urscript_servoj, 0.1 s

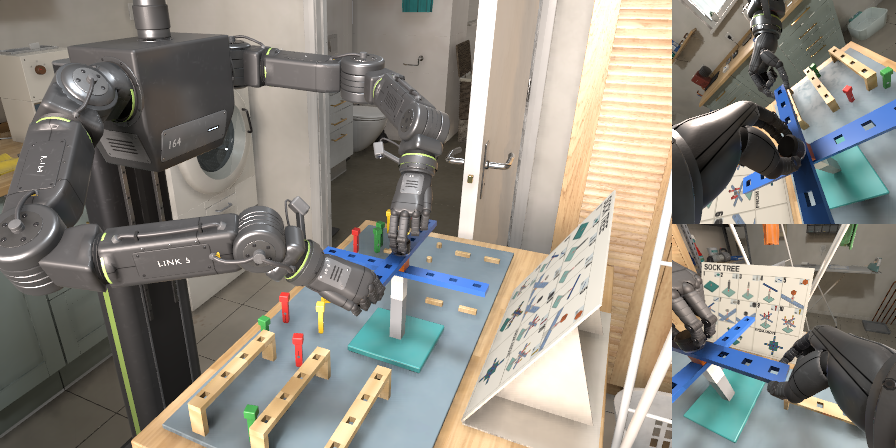R joints 43 53 -49 97 71 -42 45, 584 -182 1037, 1 64 -77, 100 -2 0, 13, tips 13 20 104, 13 56 105, 6 37 57, -8 33 51, -17 33 46. L joints 87 15 -95 65 111 -53 -39, 588 -37 1059, 0 2 -100, -16 99 2, 25, tips 13 -21 104, 20 -59 105, 5 -58 105, -8 -34 49, -18 -33 44. Torso joints 833. Base. Camera 860 -810 1476, -41 80 -43, 89 45 -2
servoj([0.7576, 0.9211, -0.8518, 1.6940, 1.2422, -0.7331, 0.7926]) # right
rq_move(213) # right
set_thumb([0.013, 0.020, 0.104]) # right
set_index([0.013, 0.056, 0.105]) # right
set_middle([0.006, 0.037, 0.057]) # right
set_ring([-0.008, 0.033, 0.051]) # right
set_little([-0.017, 0.033, 0.046]) # right
servoj([1.5142, 0.2618, -1.6564, 1.1346, 1.9440, -0.9328, -0.6818]) # left
rq_move(175) # left
set_thumb([0.013, -0.021, 0.104]) # left
set_index([0.020, -0.059, 0.105]) # left
set_middle([0.005, -0.058, 0.105]) # left
set_ring([-0.008, -0.034, 0.049]) # left
set_little([-0.018, -0.033, 0.044]) # left
set_torso([0.833])
set_base([0.000, 0.000, 0.0000])

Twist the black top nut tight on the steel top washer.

rq_move(255) # right
set_thumb([0.014, 0.034, 0.101]) # right
set_index([0.015, 0.042, 0.101]) # right
set_middle([0.006, 0.037, 0.055]) # right
set_ring([-0.008, 0.033, 0.049]) # right
set_little([-0.017, 0.033, 0.045]) # right
servoj([1.4718, 0.0923, -1.5668, 0.7588, 2.1294, -1.2822, -1.3047]) # left
rq_move(222) # left
set_thumb([0.013, -0.032, 0.101]) # left
set_index([0.019, -0.053, 0.104]) # left
set_middle([0.005, -0.052, 0.103]) # left
set_little([-0.017, -0.033, 0.044]) # left
set_base([0.000, 0.000, 0.0003])
